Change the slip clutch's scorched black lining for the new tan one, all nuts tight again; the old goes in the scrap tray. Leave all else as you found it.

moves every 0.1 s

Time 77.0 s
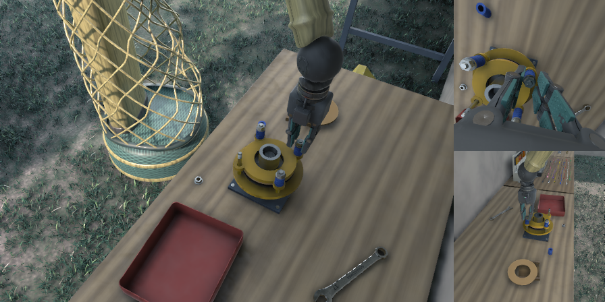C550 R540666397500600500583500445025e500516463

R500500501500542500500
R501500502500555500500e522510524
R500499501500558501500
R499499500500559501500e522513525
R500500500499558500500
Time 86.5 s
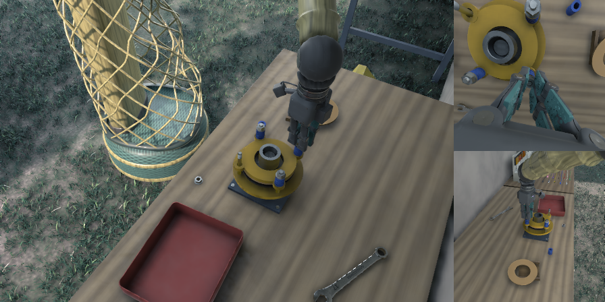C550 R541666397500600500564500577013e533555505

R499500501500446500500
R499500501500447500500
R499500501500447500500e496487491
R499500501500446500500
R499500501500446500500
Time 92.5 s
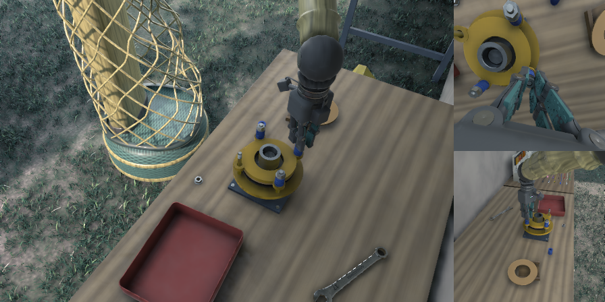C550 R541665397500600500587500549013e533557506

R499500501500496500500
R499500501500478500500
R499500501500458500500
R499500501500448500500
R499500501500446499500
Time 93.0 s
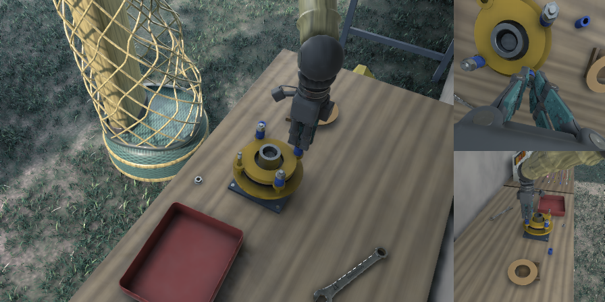C550 R541665397500600500553500585013e533555505

R499500501500446499500e496486492
R499500501500446500500
R499500501500446500500
R499500501500445500500
R499500501500445500500e494484489
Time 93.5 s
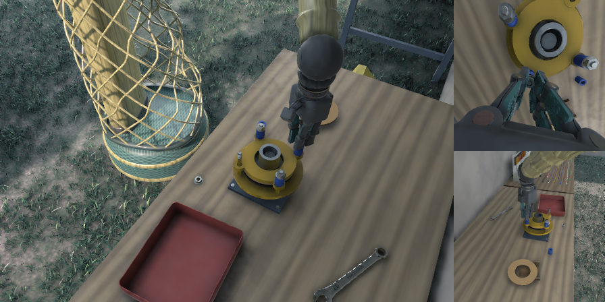C550 R541665397500600500458500591013e531548501

R499500501500446499500
R499500501501446499500
R499500501501446500500
R499500501500446500500e491482486
R499500501500446500500
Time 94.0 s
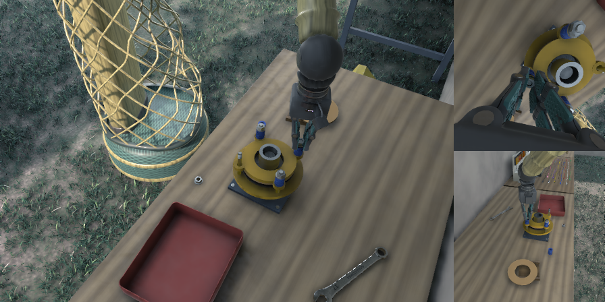C550 R541665397500600499400500504013e527539495

R499500501501444500500
R499500501501444500500
R499500501500444500500e486480481
R499499501501443499500
R499499501501442499500
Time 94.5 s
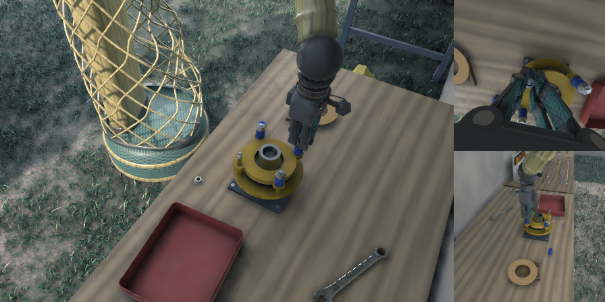C550 R541665397500600500446500416013e520530486

R499499501501441500500
R499499501500441500500e480482475
R499499501501441500500
R499499501501441500500
R500499501501441499500
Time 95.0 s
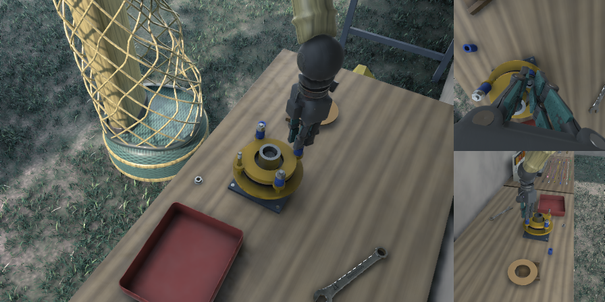C550 R540665397500600500550500414013e510521475

R500499501500441499500e475486472
R500498501500457500500
R500496501500480500500e494496494
R500496501e501499502
hold
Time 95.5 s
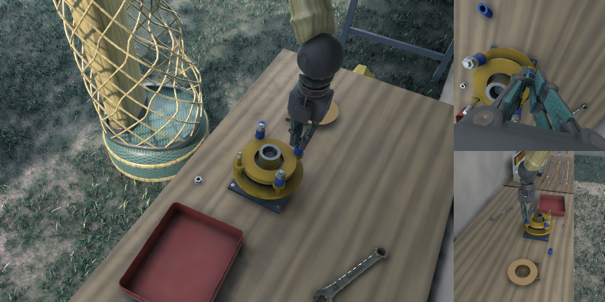C550 R541664397500600500586500449013e503517468

hold
hold
R500494500e502498504
R500488502500501500500e504494510
R498481507500505500500e507490519
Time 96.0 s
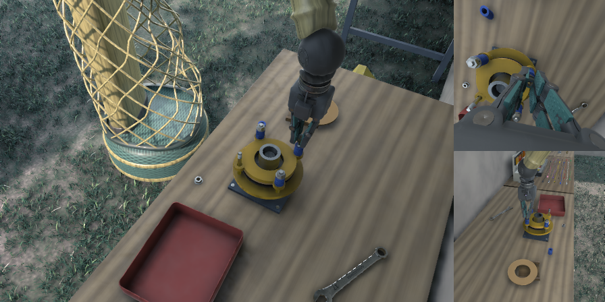C550 R540661397500600500585500447013e504515470

R496479513500509500500e511488528
R493485524500511500500e514489534
R490494535500513501500e511487533
R488502543500516501500e508487531
R486506548500517500500
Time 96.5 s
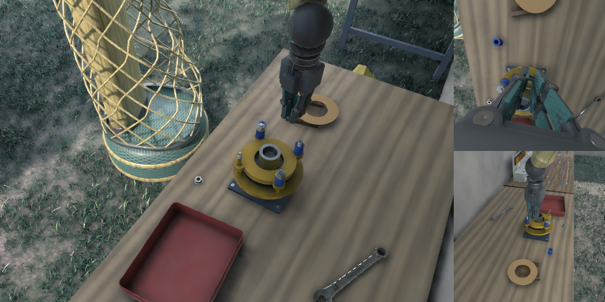C550 R536657414500600500570500428013e510508486

R485513549500518500500
R486519547501518501500
R488527543501518501500
R489532540501518500500
R488533538500518500500
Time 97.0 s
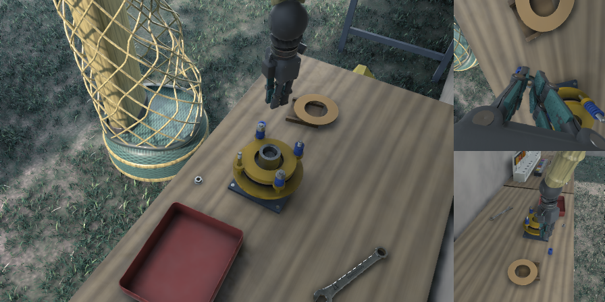C550 R530669435500600500545500411013e515509496

R488533538500518500500
R489533539500518500500
R489534538500518500500
R490535532500517500500
R493535523501516500500e502519480
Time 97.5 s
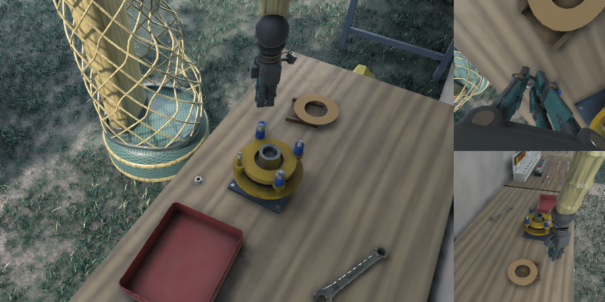C550 R524689456500600500510500400013e519517496

R496530513501512500500e501519479
R498522505500508499500e501516484
R499515501500505499500e501512489
R500509501500502500500e499508490
Re499503495
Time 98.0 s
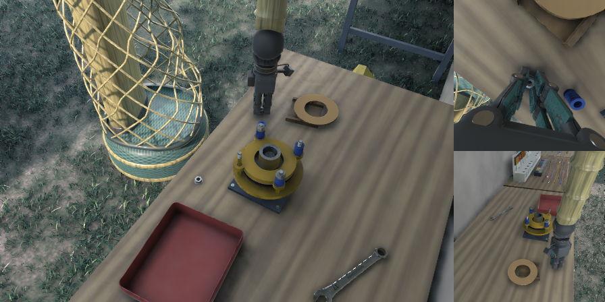C550 R523699458500600500498500400013e519525489

R500501500
hold
hold
R500500500
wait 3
R500500500500500500519
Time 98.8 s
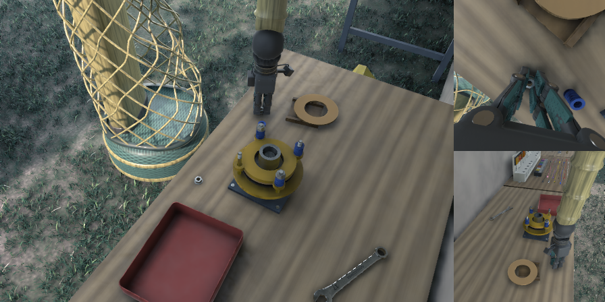C550 R523699458500600500499500400013e519525488

hold
hold
hold
hold
hold
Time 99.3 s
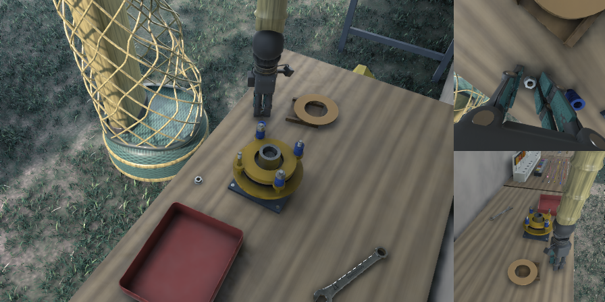C550 R523699458500600500499500400032e519525488

R500494500500501500500
R501487499500504500500
R502478496500514500500
R502471492500524500504
R505469483500530500500
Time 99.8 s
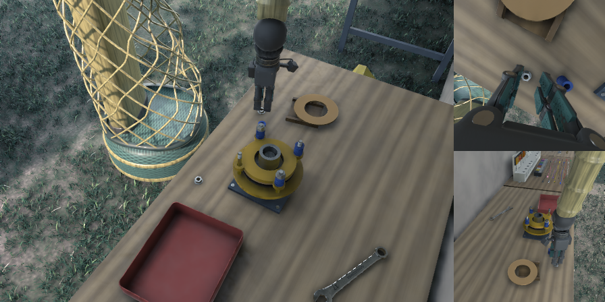C550 R524690456500600501479501402032e521520498

R507472476500531501500
R508475473500531501500
R508475472500531501500e506502520
R509475472499531500500
R508475472499531500500
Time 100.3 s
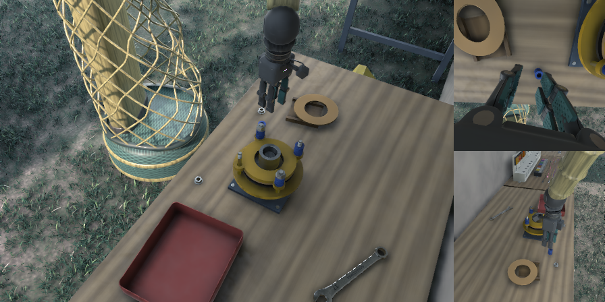C550 R528674440500600500425500434036e525520511

R508475473500531500500
R508475472500531500500
R509477471499531500500
R509479470500531501500
R509482468500532500500
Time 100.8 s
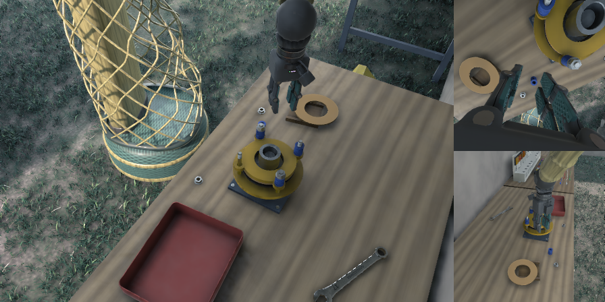C550 R533662425500600501401500487036e527524515

R509487465499532500500
R510493464499531500500e503518485
R511496464500531500500e503521481
R511499463500531500500e503523480
R510501464499531500500e502524479
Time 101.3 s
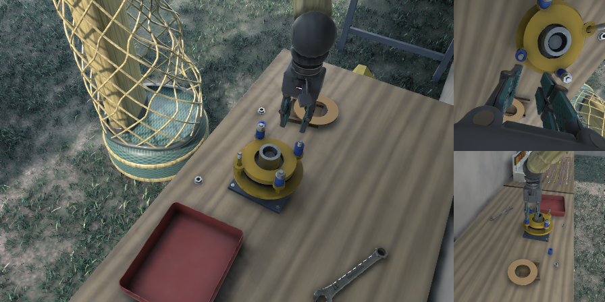C550 R538659405500600500410500544036e529534507

R509508470499529500500
R506515478499525500500
R504517489500518499500
R501514496500512499500
R500506500499506499500
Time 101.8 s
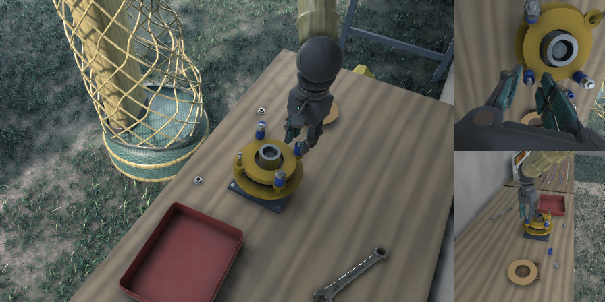C550 R541666396500600500431500572036e530546499

R499501501499502500500
hold
hold
R500503501
R501506501
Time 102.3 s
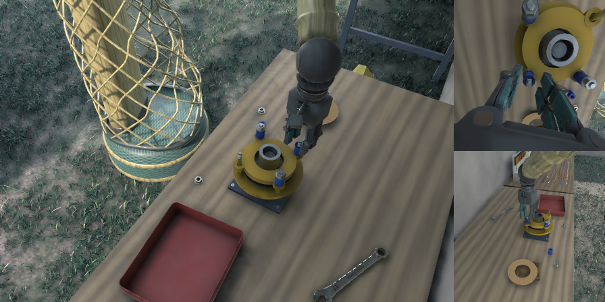C550 R540667397500600500431500573036e530547500

R500508501
R500510501
R500508501
R500505501
R500502501
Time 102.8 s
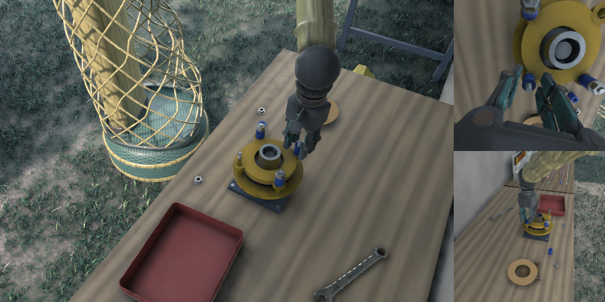C550 R541671397500600500431500573036e530550499

hold
R500500500
R500500500500500500464
hold
hold
hold
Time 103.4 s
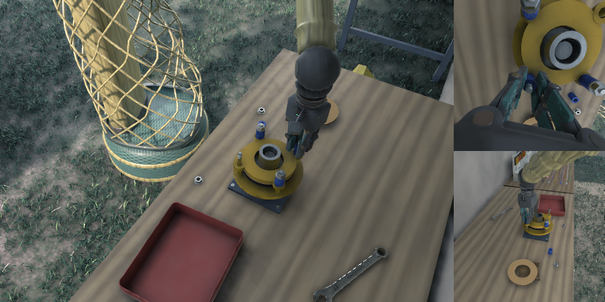C550 R541672397500600500431500573019e530550499

hold
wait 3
R500493501
R500486501
R500477501
R500471501
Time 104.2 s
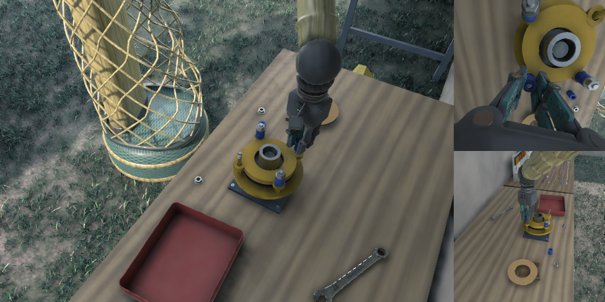C550 R541666397500600500431500573019e530547500

R501468502500501500500
R504469503500503500500
R511479508500503500500
R519492514500503500500
R529504520500505501500e505505516
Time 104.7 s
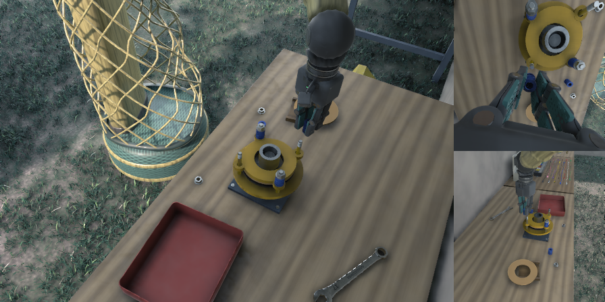C550 R545654400501600500435501576019e531541506

R535513525500506501500e507512518
R536520527500506500500
R535526527500507499500
R535528526500507499500
R535529525500507500500
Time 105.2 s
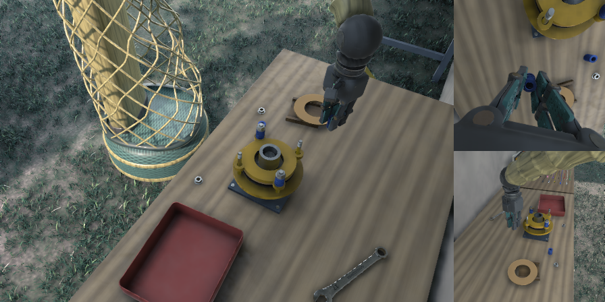C550 R564665414500600500444500583019e534551515

R535529525500507500500
R535529526500507499500
R534529526500507499500
R533529525500506499500
R528530520499506499500
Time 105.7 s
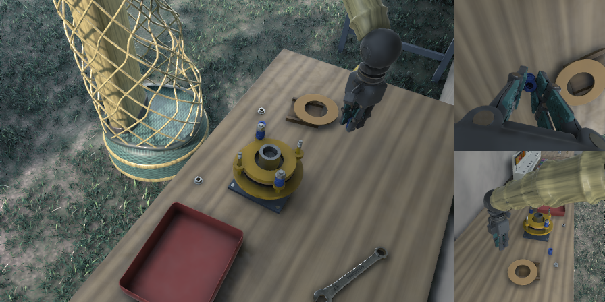C550 R583682427499600500455500589019e537566521

R521531515499506499500
R511528508500504499500
R503522503500503500500
R500514500
R499509500
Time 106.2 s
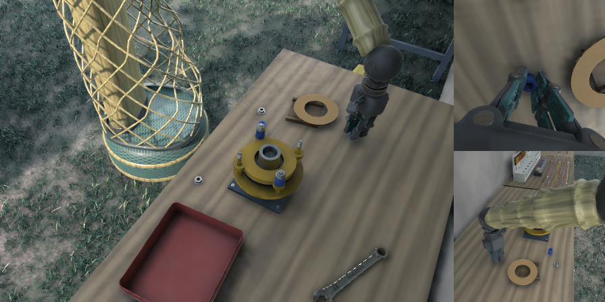C550 R589695431499600500462500593019e537577521

hold
R499501500
hold
hold
R500500500
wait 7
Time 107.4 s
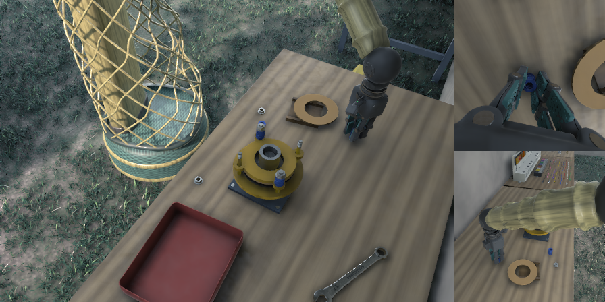C550 R589696431500600500462500592019e537577521

R500500500500500500517
hold
hold
R500499501
hold
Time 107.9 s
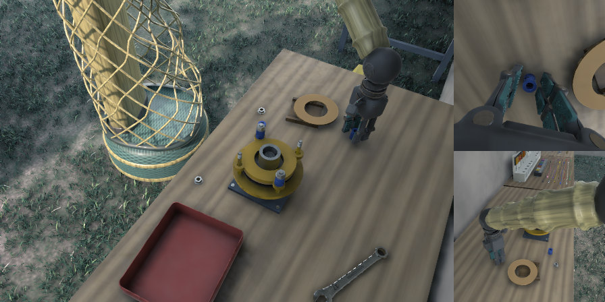C550 R589696431500600500462500592036e537578521

hold
hold
R500494500
R499487499500501500500
R496475497500506500500
R492468494500511500494
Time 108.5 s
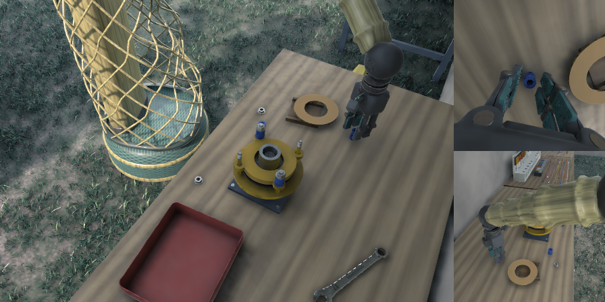C550 R589691430500600500465500594036e537574522

R484467486500516500500
R474470476500519500500
R468473470500521500500
R466473468501522500500
R464473467500522501500
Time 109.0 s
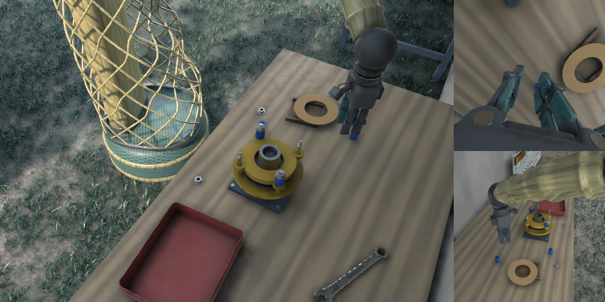C550 R575675418501600500500500600030e536563518

R465473468500522501500
R465474469500522501500
R465474466500523500500
R464479466500522500500
R462483465500522500500
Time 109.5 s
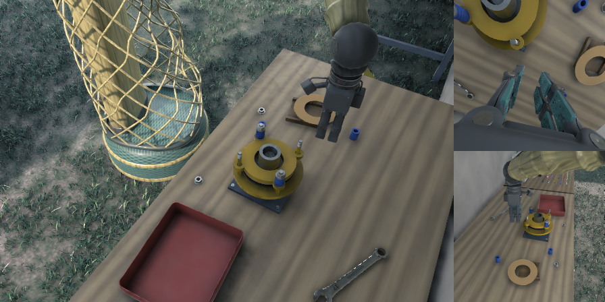C550 R556661400500600500541500591030e534556508

R461488465500522501500e492493471
R460492464500522501500e491496468
R460495463500522500500e491502469
R462497464500522500500e491506471
R468502470500519500500e491506474
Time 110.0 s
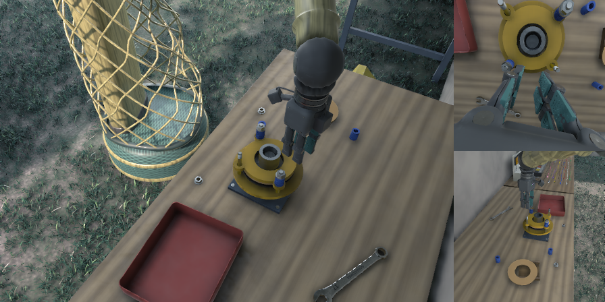C550 R534657381500600500574500567030e529555492

R475507478499515500500
R485515488499512501500
R493521494500511501500
R499519499500507500500
R500512500
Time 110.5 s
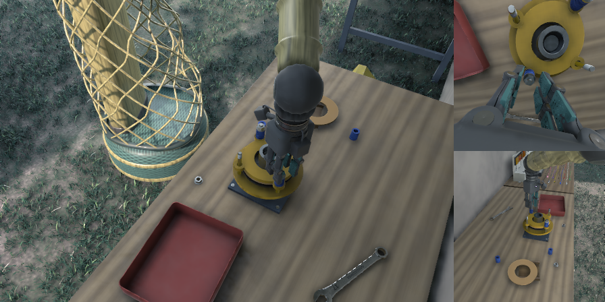C550 R527664374499600501587500549030e527561485

R499505501
R499501501500500500470
hold
hold
hold
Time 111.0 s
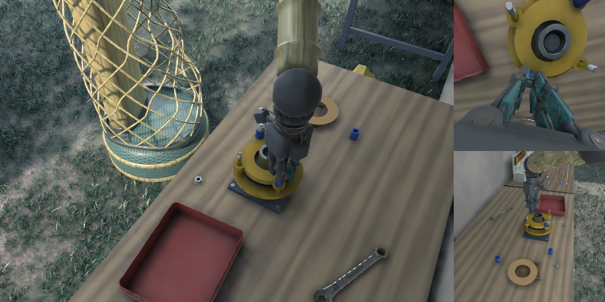C550 R527667374500600500587500549013e526562485

hold
hold
R500500501499493500500
R500500501499485500500
R500500501500476500500
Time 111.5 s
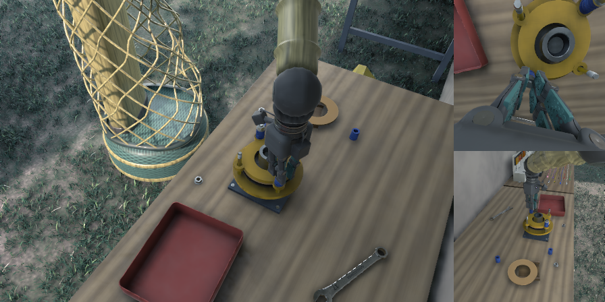C550 R527667374500600500580500560013e527562485

R500500501500467500500
R500500501500458500500
R500499501500451500500e496487493
R500499501500448500500
R500499501501448499500
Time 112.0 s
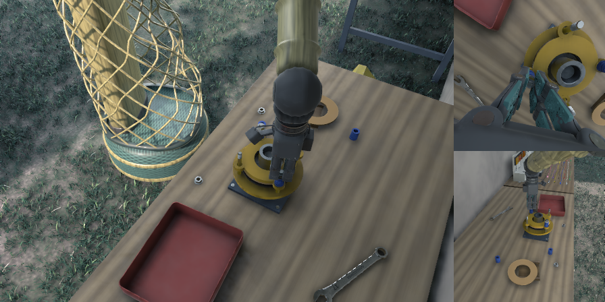C550 R527667374500600499518501598013e525557483

R500499501501448499500
R500499501500448500500
R500499501500448500500
R500499501500448499500
R500499501500448499500e493484491
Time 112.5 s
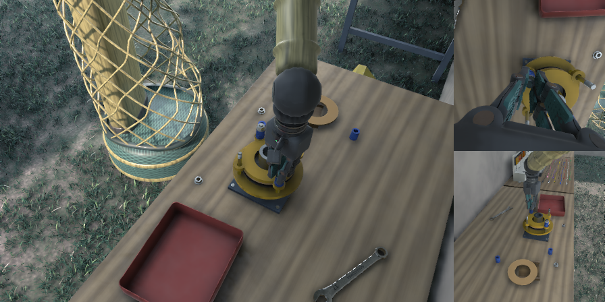C550 R527667374500600500423500564013e523552480

R500499501500447500500
R500499501500446500500
R500499501501445499500e490483488
R500499501501446499500
R500499501500446500500e489482488
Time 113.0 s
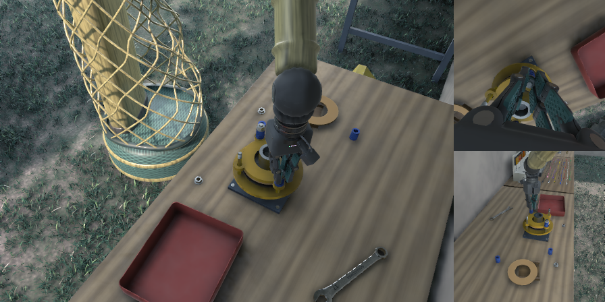C550 R527667374500600500402500479013e519544475

R500499501500446499500
R500499501501445499500
R500499501501444500500e485483484
R500499501501443500500
R500499501501442499500
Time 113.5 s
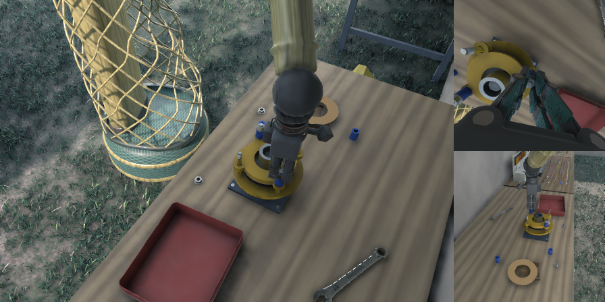C550 R527667374499600500478500402013e511535467

R500499501501441499500e479481481
R500499501501440499500
R500499501501440499500e475483477
R500499501501440499500
R500499501501449499500
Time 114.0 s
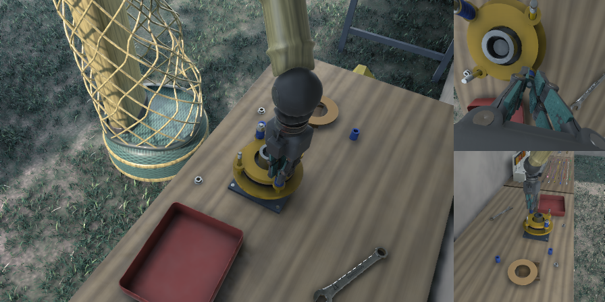C550 R527667374500600500577500437013e500526457

R500499501500472499500
R501499501500492500500
hold
hold
R500499501500500500500
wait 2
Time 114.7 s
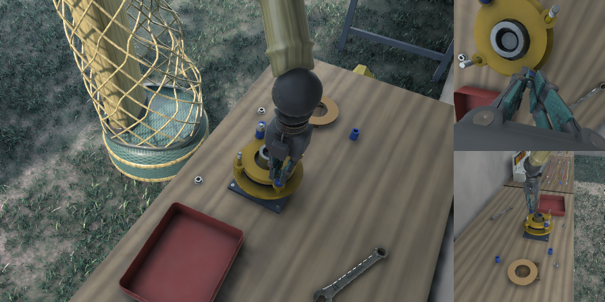C550 R527667374499600500586501449013e497525455

hold
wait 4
R500499501500500500512
hold
hold
hold
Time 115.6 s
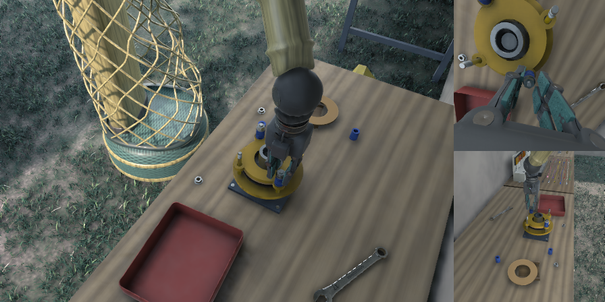C550 R527667374500600500586500449025e497525455

R500499500500503500500
R499499501500522500500
R499499501500545500500
R501500502500556500500e522513520
R501499501500558500500
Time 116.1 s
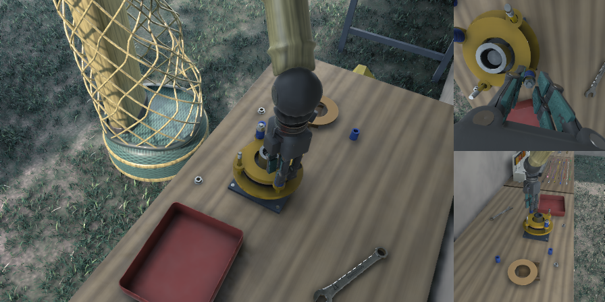C550 R527667374500600500537500407025e504528460

R499500501500559500500e520515519
R499500500500559501500
R500499500500557501500
R501499501500556500500e515516516
R500500502499556500500
